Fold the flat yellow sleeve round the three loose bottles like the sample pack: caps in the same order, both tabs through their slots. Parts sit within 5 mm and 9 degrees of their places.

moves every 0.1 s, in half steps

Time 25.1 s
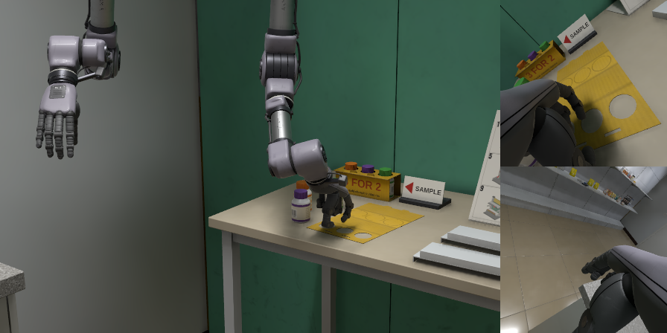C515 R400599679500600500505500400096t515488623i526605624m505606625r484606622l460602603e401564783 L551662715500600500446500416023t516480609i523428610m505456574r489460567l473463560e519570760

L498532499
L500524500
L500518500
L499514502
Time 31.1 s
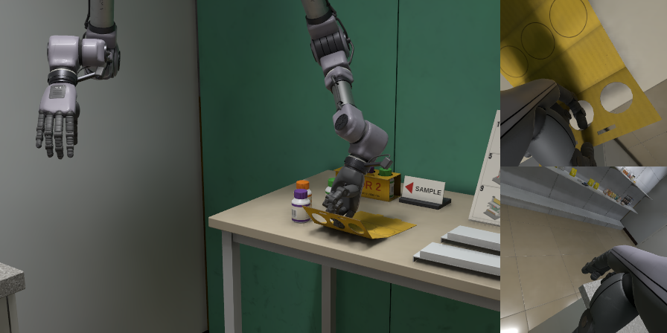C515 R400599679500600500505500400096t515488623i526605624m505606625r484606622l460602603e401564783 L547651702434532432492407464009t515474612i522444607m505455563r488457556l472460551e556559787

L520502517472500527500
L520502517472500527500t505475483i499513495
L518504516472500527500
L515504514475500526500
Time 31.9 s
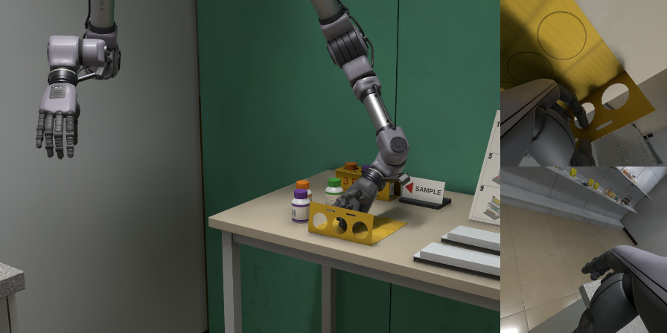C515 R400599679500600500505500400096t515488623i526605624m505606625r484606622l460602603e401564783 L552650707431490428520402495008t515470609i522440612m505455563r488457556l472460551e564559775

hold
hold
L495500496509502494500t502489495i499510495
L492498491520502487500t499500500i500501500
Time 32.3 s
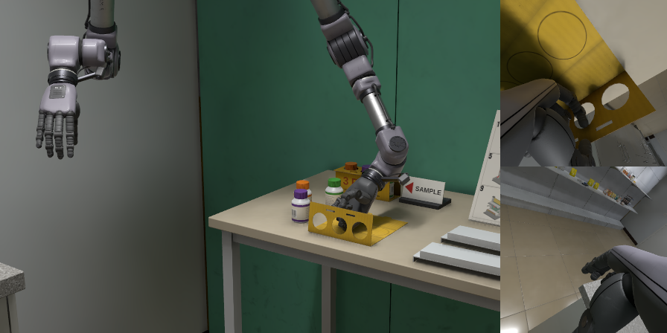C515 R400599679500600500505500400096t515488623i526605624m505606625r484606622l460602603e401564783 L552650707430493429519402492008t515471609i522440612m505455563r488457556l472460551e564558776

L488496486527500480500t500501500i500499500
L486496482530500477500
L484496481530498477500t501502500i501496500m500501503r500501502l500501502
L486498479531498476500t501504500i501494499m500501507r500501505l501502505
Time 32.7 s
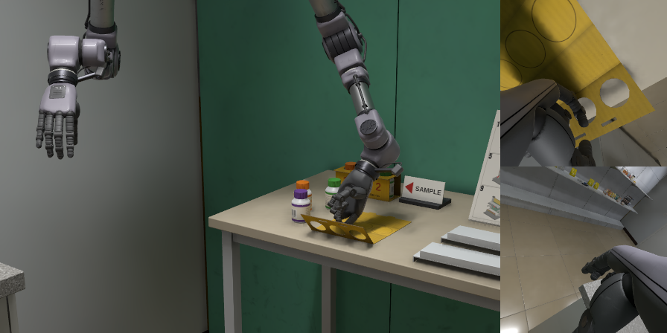C515 R400599679500600500505500400096t515488623i526605624m505606625r484606622l460602603e401564783 L549650703431519430503404471009t515471609i522439612m505455563r488457556l472460551e561557785

L486502482531498476500t501506500i501492499m500502507r500501505l501503506
L490500483530500477500t500508500i501491499m500501507r500501505l500502505
L509490494519506482500i501493499m500500505r500501505l500500504
L526478505506514482500t500503500r500501504
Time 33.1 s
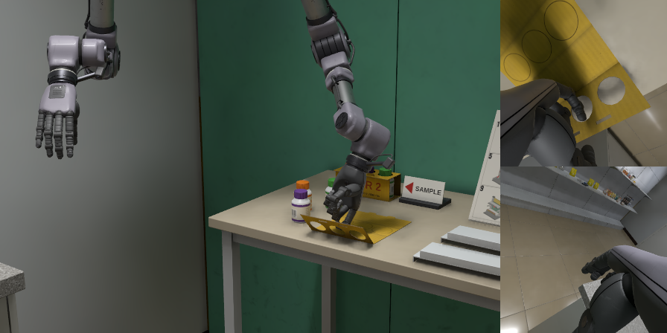C515 R399598679500600500505500400096t515488623i526605624m505606625r484606622l460602603e401564783 L548650701435542437488412454021t515479609i523429610m505457572r489459563l473463558e555560785

L532474507501526476500r500501503
L525476496500536467500m500500501l500500501
L524476485498542463500
L523476482499544462500
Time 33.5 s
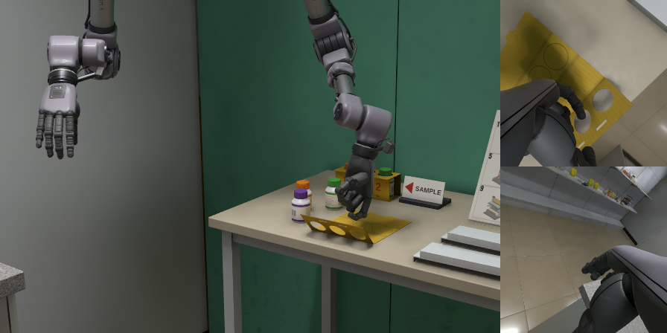C515 R400598679500600500505500400096t515488623i526605624m505606625r484606622l460602603e401564783 L554645701433557453458418461023t515480609i523427610m505457574r489460566l473462559e556559786

L522476481499544462500
L519474482499544462500
L519476482498542463500
L520476480499544462500
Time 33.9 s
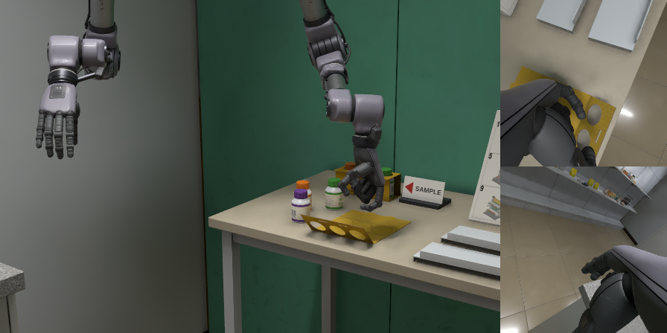C515 R400599679500600500505500400096t515488623i526605624m505606625r484606622l460602603e401564783 L559641698440575473427435481023t515480609i523427610m505457574r489460566l473462560e551562783

L522476481499544462500
L519476482500542463500
L519476482499544462500
L516478482498542463500
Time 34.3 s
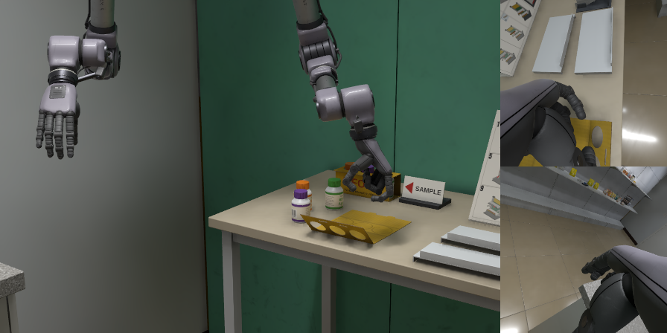C515 R400598679500600500505500400096t515488623i526605624m505606625r484606622l460602603e401564783 L564636694458590490410458508023t515480609i523427610m505457574r489460566l473462560e545565781

L516478485499542462500
L519476484499544462500
L516478485498542463500
L517480488499538464500
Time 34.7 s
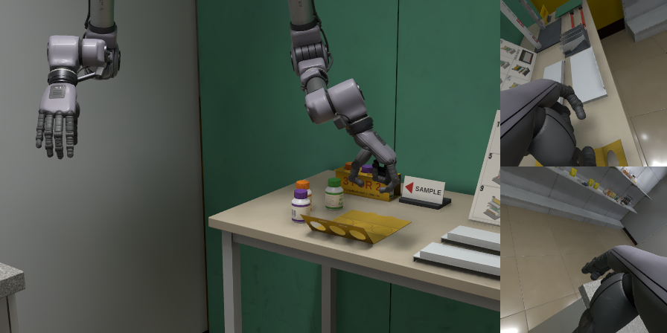C515 R400599679500600500505500400096t515488623i526605624m505606625r484606622l460602603e401564783 L569631691483599499409485538023t515480609i523427610m505457574r489460566l473462560e539566781

L513486490500532470500
L510488490498526479500
L506494495498516489500
hold
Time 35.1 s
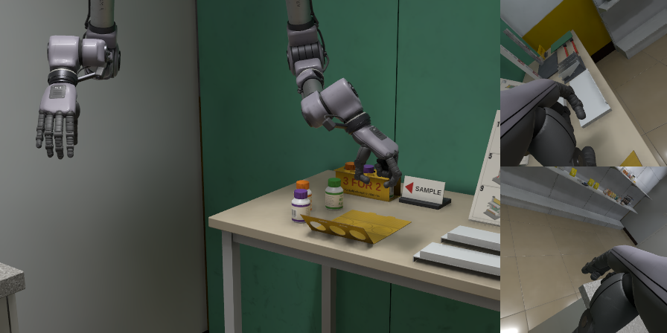C515 R400599679500600500505500400096t515488623i526605624m505606625r484606622l460602603e401564783 L572628690500600500417499556023t515480609i523427610m505457574r489460566l473462560e538566783

L500500500
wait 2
Lt500502503i500497505m500500504
Lt500510512i501487514m500495523
Lt499522515i502475515m500472544
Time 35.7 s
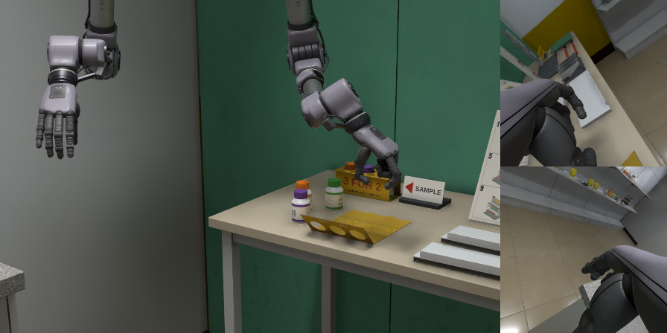C515 R400599679500600500505500400096t515488623i526605624m505606625r484606622l460602603e401564783 L572628690500600500417500556028t515483613i524422616m505457581r489460566l473462560e538566783

Lt500527511i502475509m500448544
Lt500522503i502482501m500447527
Lm500462508
Lm500482501
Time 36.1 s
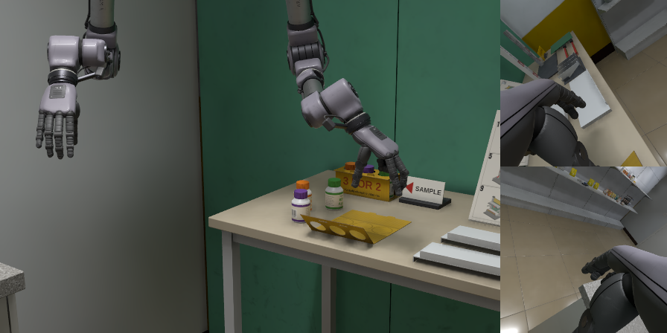C515 R400599679500600500505500400096t515488623i526605624m505606625r484606622l460602603e401564783 L572628690500600500417500556096t515510624i526395625m505401626r489460566l473462560e538566783

hold
Lt500501500
B500498506
B500494516
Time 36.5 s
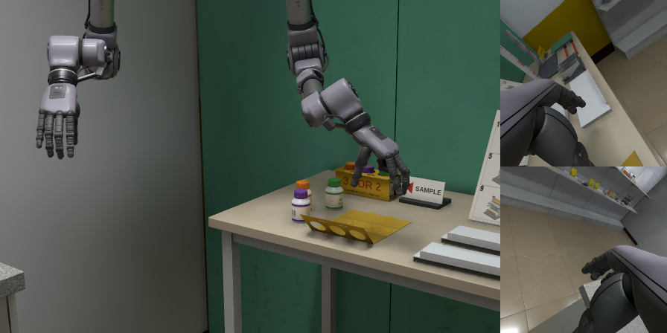C515 R400599679500600500505500400096t515488623i526605624m505606625r484606622l460602603e401564782 L572628690500600500417500555096t515512623i526395625m505394626r489460566l473462560e537566783

B500489528
B501484539
B501481548
B501478557
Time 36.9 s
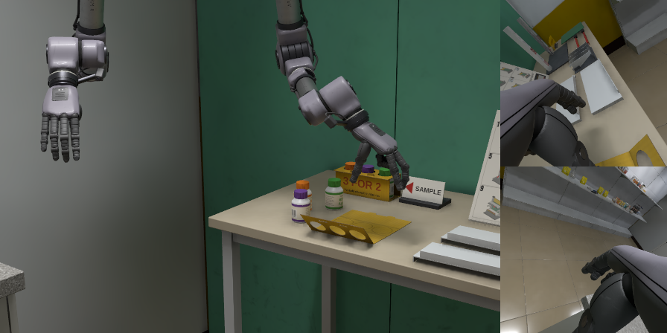C515 R404599671500600500516500401096t515488623i526605624m505606625r484606622l460602603e394564774 L574628701499600500411499546096t515512623i526395625m505394626r489460566l473462560e529566790

L500500500 B502474565
B502472571
B502470576
B503470578
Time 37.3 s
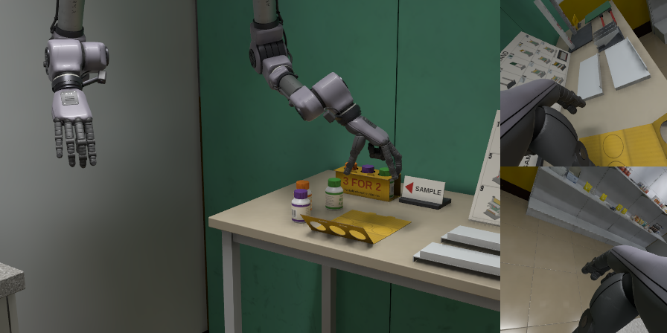C515 R413599658500600500536500407096t515488623i526605624m505606625r484606622l460602603e382564757 L573628723499600500404499526096t515512623i526395625m505394626r489460566l473462560e511566800

L500500500501500498500 B503469580
B503469578
B502470576
B502472571
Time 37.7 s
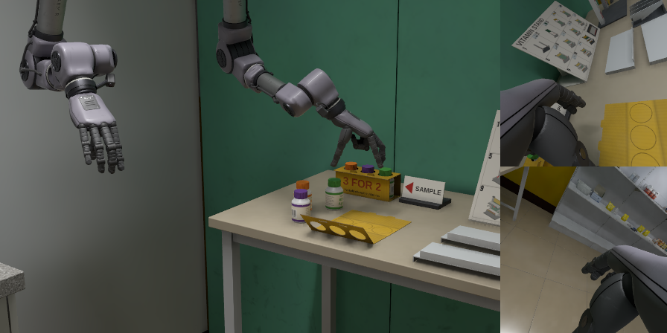C515 R426599645500600500557500418096t515488623i526605624m505606625r484606622l460602603e373564734 L567628745500600500400500503096t515512623i526395625m505394626r489460566l473462560e488566807

B502474567
B502478557
B501481548
B500485539
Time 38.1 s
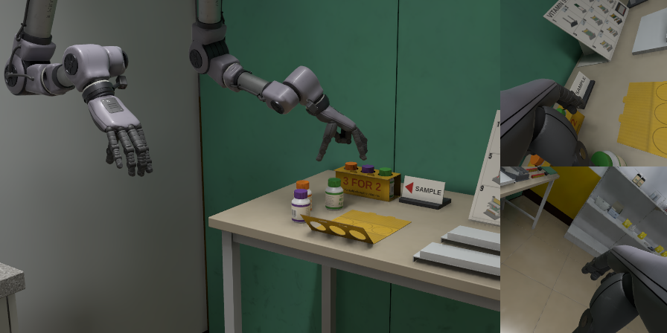C515 R438599638500600500571500429096t515488623i526605624m505606625r484606622l460602603e370564716 L559628762500600500401500485096t515512623i526395625m505394626r489460566l473462560e470566808

B500489529
B500493518
hold
hold
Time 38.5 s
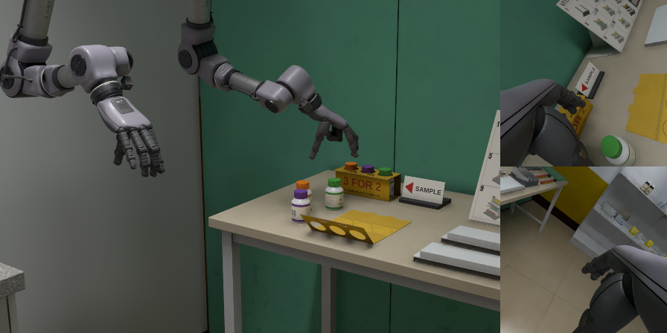C515 R443598636500600500575500434096t515488623i526605624m505606625r484606622l460602603e369564710 L555628767500600500402500479096t515512623i526395625m505394626r489460566l473462560e464566808

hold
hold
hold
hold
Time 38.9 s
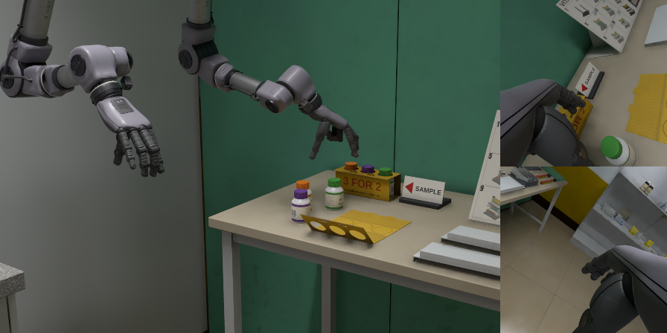C515 R442598636500600500575500434096t515488623i526605624m505606625r484606622l460602603e369564710 L555628767500600500402500479096t515512623i526395625m505394626r489460566l473462560e464566808

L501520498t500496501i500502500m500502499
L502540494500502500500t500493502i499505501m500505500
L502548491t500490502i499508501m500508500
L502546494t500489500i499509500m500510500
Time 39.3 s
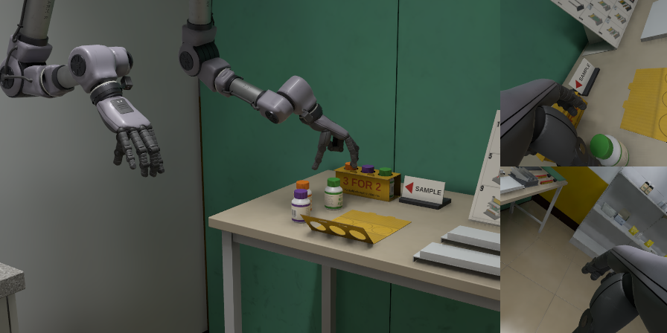C515 R442598636500600500575500434096t515488623i526605624m505606625r484606622l460602603e369564710 L555636766500600500402500480089t515505625i525402626m505400626r489460566l473462560e465567805

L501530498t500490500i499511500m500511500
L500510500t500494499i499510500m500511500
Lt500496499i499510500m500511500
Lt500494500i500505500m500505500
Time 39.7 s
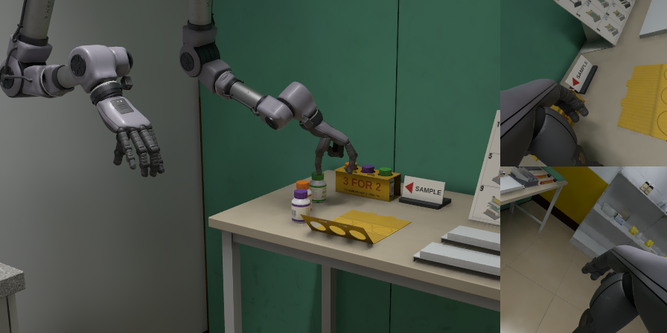C515 R442599636500600500575500434096t515488623i526605624m505606625r484606622l460602603e369564710 L556639766500600500402500480066t515495625i524415626m505414625r489460566l473462560e465567803

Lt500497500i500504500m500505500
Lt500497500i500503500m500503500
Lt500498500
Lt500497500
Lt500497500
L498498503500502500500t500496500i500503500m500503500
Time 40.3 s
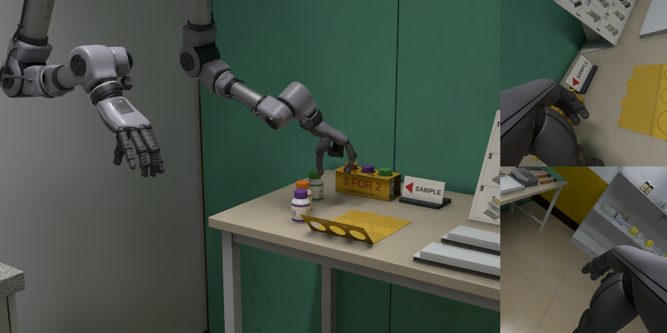C515 R442599636500600500575500434096t515488623i526605624m505606625r484606622l460602603e369564710 L556639766500600500402500480057t515490625i524418625m505418625r489460566l473462560e465567804

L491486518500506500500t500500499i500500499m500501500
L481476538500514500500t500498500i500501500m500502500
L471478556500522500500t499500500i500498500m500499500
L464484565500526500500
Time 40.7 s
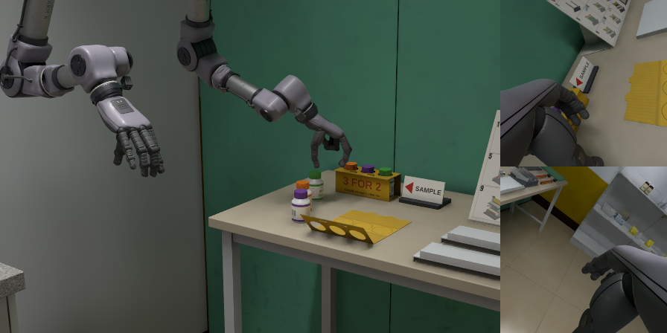C515 R443598636500600500575500434096t515488623i526605624m505606625r484606622l460602603e369564710 L552635773500600500401500490054t515488625i524419625m505419626r489460566l473462560e462563814

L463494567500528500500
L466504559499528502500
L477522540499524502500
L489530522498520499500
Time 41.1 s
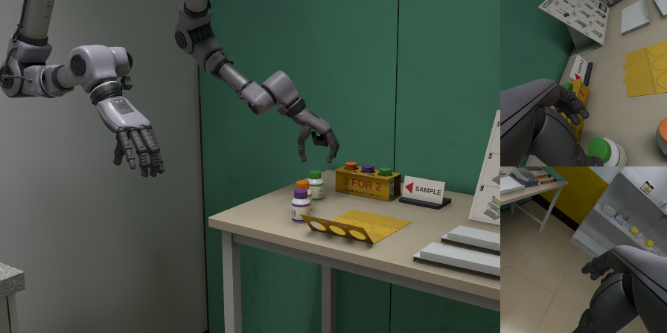C515 R442599637500600500575500434096t515488623i526605624m505606625r484606622l460602603e369564710 L545636785500600500400500510055t515488625i524418625m505418625r489460566l473462560e460553831

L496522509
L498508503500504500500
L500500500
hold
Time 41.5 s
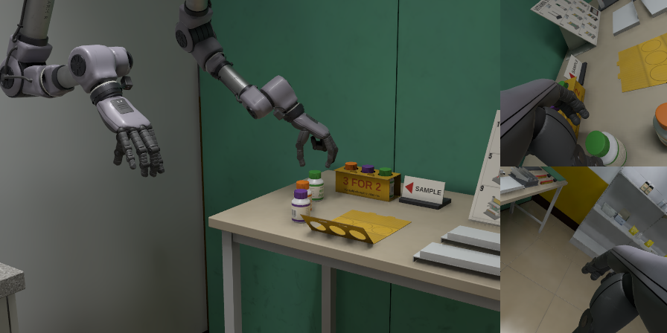C515 R442598636500600500575500434096t515488623i526605624m505606625r484606622l460602603e369564710 L544639786500600500401500515055t515488625i524418625m505418625r489460566l473462560e461553831

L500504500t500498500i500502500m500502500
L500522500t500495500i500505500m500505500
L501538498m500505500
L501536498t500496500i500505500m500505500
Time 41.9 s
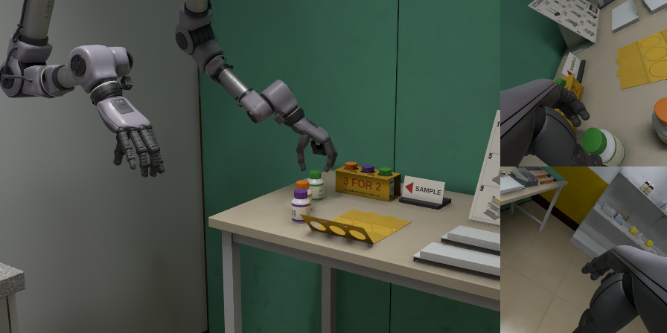C515 R442599636500600500575500434096t515488623i526605624m505606625r484606622l460602603e369564710 L544643786500600500401500515047t515484625i523422625m505422625r489460566l473462560e461555829

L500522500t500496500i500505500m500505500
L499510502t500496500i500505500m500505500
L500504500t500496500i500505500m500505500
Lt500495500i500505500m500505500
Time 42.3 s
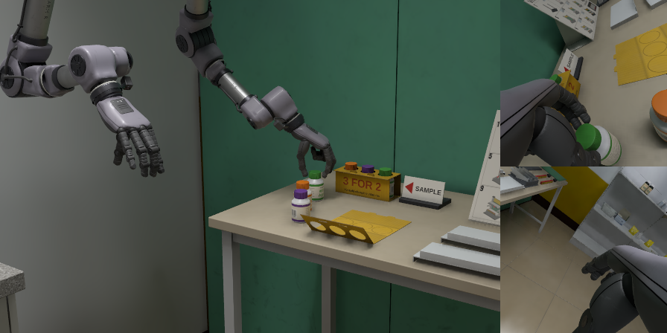C515 R442599636500600500575500434096t515488623i526605624m505606625r484606622l460602603e369564710 L544646786500600500401500515037t515480625i523428625m505428625r489460566l473462560e461556827

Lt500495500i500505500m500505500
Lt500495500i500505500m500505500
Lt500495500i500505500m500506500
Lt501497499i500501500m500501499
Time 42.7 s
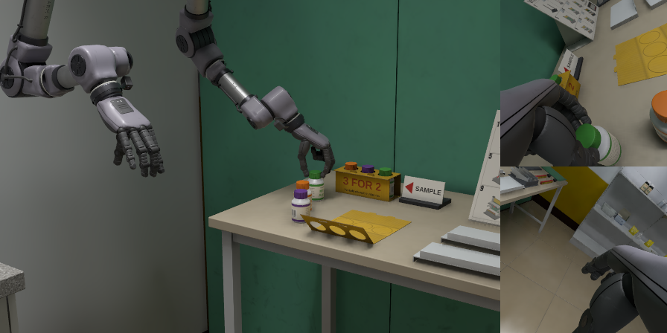C515 R443599636500600500575500434096t515488623i526605624m505606625r484606622l460602603e369564710 L545646786500600500401500515029t514477625i522433626m505433626r489460566l473462560e461556827

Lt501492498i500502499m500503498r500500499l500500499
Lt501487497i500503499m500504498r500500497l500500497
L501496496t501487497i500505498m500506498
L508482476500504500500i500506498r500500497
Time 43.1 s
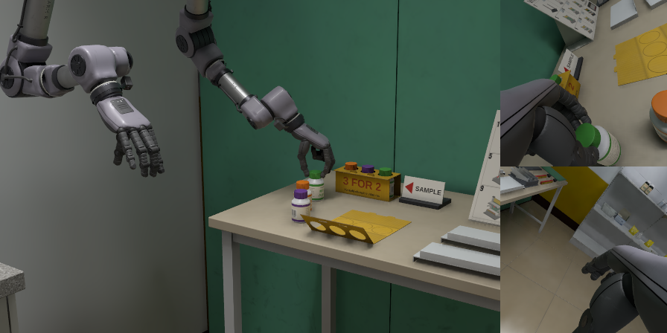C515 R442599636500600500575500434096t515488623i526605624m505606625r484606622l460602603e369564710 L544646786500600500401500515028t515475624i522432625m505432625r489460563l473462557e461556827

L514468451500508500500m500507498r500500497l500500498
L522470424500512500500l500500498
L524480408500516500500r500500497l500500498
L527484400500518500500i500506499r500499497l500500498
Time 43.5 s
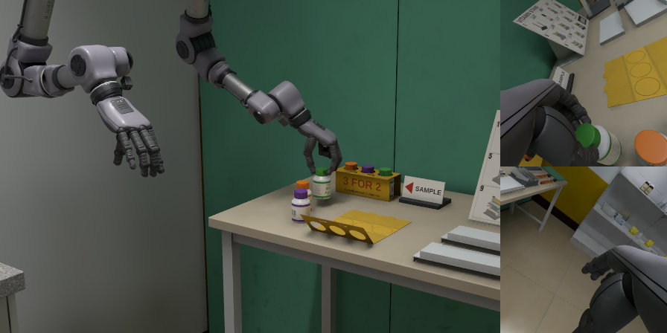C515 R442599636500600500575500434096t515488623i526605624m505606625r484606622l460602603e369564710 L549641771500600500403500524027t515475624i522432625m505433625r489460560l473462555e462561818

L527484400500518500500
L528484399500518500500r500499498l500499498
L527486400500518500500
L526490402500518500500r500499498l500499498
